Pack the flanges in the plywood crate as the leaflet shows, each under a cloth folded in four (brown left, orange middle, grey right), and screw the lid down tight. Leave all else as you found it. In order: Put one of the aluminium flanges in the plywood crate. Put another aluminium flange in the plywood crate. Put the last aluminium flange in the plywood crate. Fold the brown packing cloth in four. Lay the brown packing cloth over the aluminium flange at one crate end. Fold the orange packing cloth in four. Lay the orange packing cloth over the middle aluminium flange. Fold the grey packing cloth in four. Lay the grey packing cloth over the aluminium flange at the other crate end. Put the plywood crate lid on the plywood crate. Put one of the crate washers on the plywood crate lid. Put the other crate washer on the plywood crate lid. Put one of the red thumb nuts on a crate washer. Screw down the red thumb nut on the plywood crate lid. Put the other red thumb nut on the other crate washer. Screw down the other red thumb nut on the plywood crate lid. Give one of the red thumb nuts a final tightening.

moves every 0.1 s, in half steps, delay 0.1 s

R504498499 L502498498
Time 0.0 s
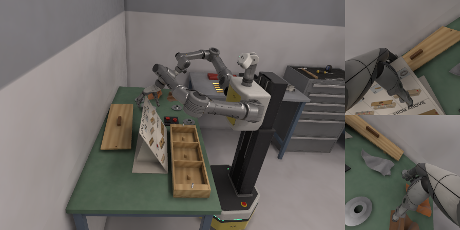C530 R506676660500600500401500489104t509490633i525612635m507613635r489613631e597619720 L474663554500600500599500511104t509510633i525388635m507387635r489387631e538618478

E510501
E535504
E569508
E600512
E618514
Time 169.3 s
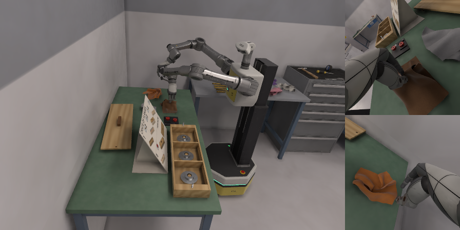C530 R487676722500600500400500506015t515529634i516573635m507547580r489543571e573612782 L509701645500600500488500599000t517457633i518441634m507451568r489454560e553621606

Lt503474488
Lt503474488
Lt503474488
L504496498t503474488
L502490498t503474488
L502482498t503474488
L502476498t503474488
L502470498t503474488
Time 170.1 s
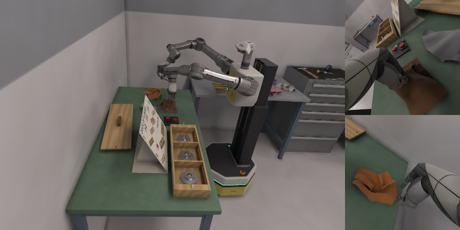C530 R487676722500600500400500506015t515529634i516573635m507547580r489543571e573612782 L509699644500600500488500599000t517457633i518441634m507451568r489454560e553619605

L502462498t503474488
L504458498t503474488e509468509
L504456498t503474488e511464513
L502456498t503474488
L502458498t503474488
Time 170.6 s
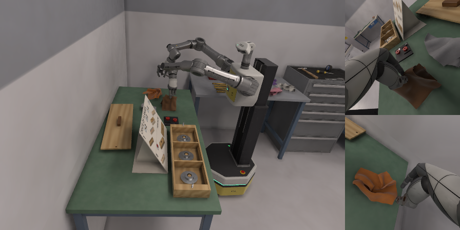C530 R487676722500600500400500506015t515529634i516573635m507547580r489543571e573612782 L509689645500600501488499599000t517457633i518441634m507451568r489454560e556611606

L502458496t503474488e511470511
L503460494t503474488e513468511
L505462491t503474488e512474499
L508466483t503474488
L509468475t503474488
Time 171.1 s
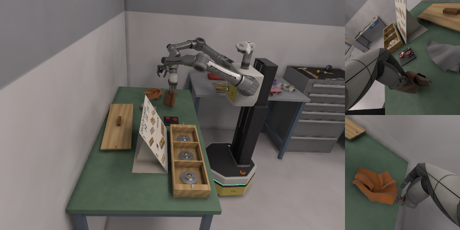C530 R487676722500600500400500506015t515529634i516573635m507547580r489543571e573612782 L509678643500600501488499599000t517457633i518441634m507451568r489454560e559602605

L507472471t503474488
L509476471t503474488e512474485
L509478473t503474488e513472491
L508482479t503474488e509482493
L506488485t503474488
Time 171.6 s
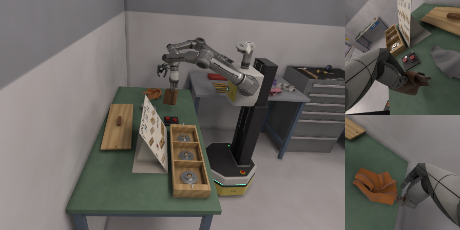C530 R487676722500600500400500506015t515529634i516573635m507547580r489543571e573612782 L511672637500600501488499599000t517457633i518441634m507451568r489454560e562595600

L503492488t503474488
Lt503474488
Lt503474488
Lt503474488
Lt503474488
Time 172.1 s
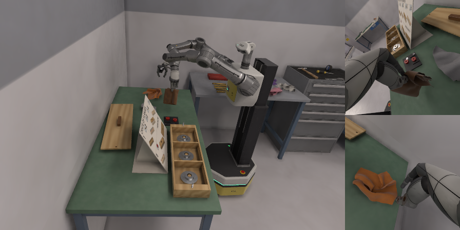C530 R487676722500600500400500506015t515529634i516573635m507547580r489543571e573612782 L511671635500600501487499599000t517457633i518441634m507451568r489454560e562594599

Lt503474488
Lt503474488
Lt503474488
Lt503474488
Lt503474488
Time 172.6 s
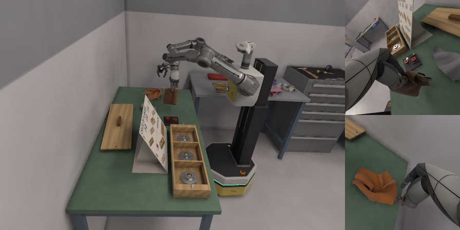C530 R487676722500600500400500506015t515529634i516573635m507547580r489543571e573612782 L511671635500600501487500599000t517457633i518441634m507451568r489454560e562594599

Lt503474488
Lt503474488
Lt503474488
L505496491t503474488
L508494481t503474488
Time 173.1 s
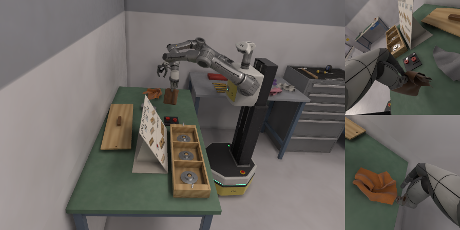C530 R487676722500600500400500506015t515529634i516573635m507547580r489543571e573612782 L511671635500600500488500599000t517457633i518441634m507451568r489454560e562594599

L511492469500502502500t503474488
L515490459t503474488
L516488449500502500500t503474488
L519488438500504500500t503474488
L522486432t503474488
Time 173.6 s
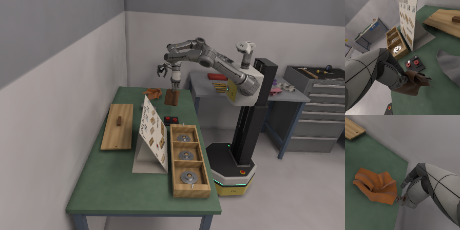C530 R487676722500600500400500506015t515529634i516573635m507547580r489543571e573612782 L514669625499600500489499599000t517457633i518441634m507451568r489454560e566590587

L522484432500502498500t503474488
L522484432500504498500t503474488
L522486432498504500500t503474488e528484451
L522486432498504500500t503474488e529484453
L522484432t503474488
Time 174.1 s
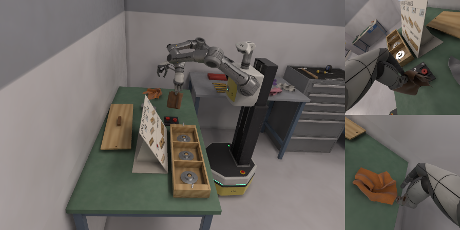C530 R487676722500600500400500506015t515529634i516573635m507547580r489543571e573612782 L519665606499600500493500600000t517457633i518441634m507451568r489454560e574585572

L520486432500502500500t503474488
L520488432500504500500t503474488
L520490432t503474488
L518492432t503474488
L516494429t503474488
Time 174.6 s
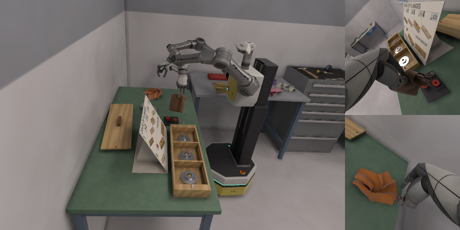C530 R487676722500600500400500506015t515529634i516573635m507547580r489543571e573612783 L524662588499600501496499600000t517457633i518441634m507451568r489454560e583583556

L516496429t503474488e531500459
L516498431t503474488
L516498431t503474488
L516498429t503474488
L516500429t503474488
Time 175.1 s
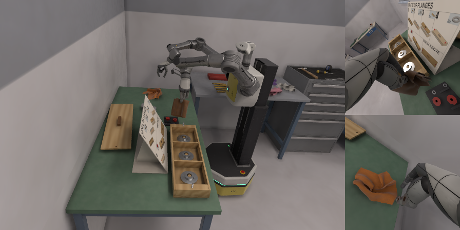C530 R487676722500600500400500506015t515529634i516573635m507547580r489543571e573612782 L528662570499600501496499600000t517457633i518441634m507451568r489454560e593584544

L516500429t503474488
L514498431t503474488
L514498431t503474488e532506469
L516498431t503474488
L516498431t503474488
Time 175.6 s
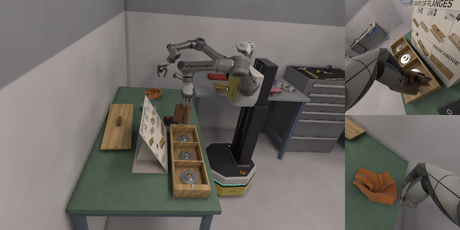C530 R487675721500600500400500506015t515529634i516573635m507547580r489543571e573612782 L531662551500600501496499600000t517457633i518441634m507451568r489454560e603586533

L516500431t503474488
L514500431t503474488
L512502431t503474488
L512506433t503474488
L510512433t503474488
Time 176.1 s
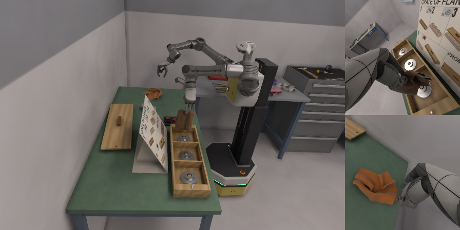C530 R487675721500600501400500506015t515529634i516573635m507547580r489543571e573612782 L534663532500600501496499600000t517457633i518441634m507451568r489454560e612591525

L507516434t503474488
L507520434t503474488e515528477
L507520434t503474488
L505522434t503474488
L505520434t503474488
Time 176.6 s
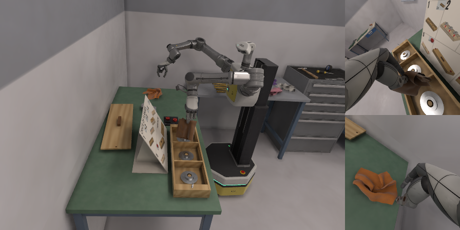C530 R487675721500600501400500506015t515529634i516573635m507547580r489543571e573612782 L535668514500600501496499600000t517457633i518441634m507451568r489454560e617597519

L505520436t503474488
L506518442t503474488
L505516452t503474488
L504512462t503474488
L503508474t503474488
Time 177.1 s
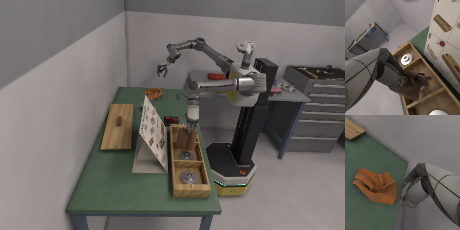C530 R487675721500600501400500506015t515529634i516573635m507547580r489543571e573612782 L536674498500600501496499600000t517457633i518441634m507451568r489454560e620601516

L504502486t503474488
Lt503474488
Lt503474488
Lt503474488
Lt503474488
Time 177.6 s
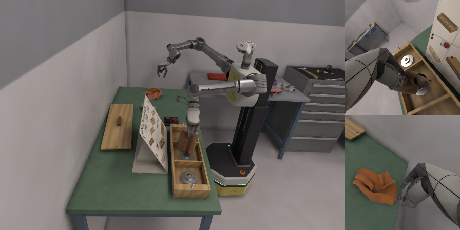C530 R487675721500600501400500506015t515529634i516573635m507547580r489543571e573612782 L536675495500600500496500600000t517457633i518441634m507451568r489454560e620602516

Lt503474488
Lt503474488
L502498504t503474488
Lt503474488
L502496504t503474488
